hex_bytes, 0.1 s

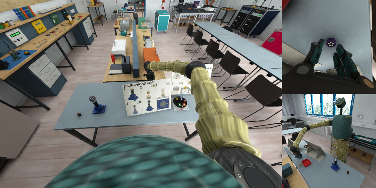R 133 762 778, 27 93 -26, 69 -1 72, 40. Base. Head -10 50. Camera 1656, 0 77 64, 100 0 0

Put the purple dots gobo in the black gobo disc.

8067FF7F8800800800FFF800800800800800
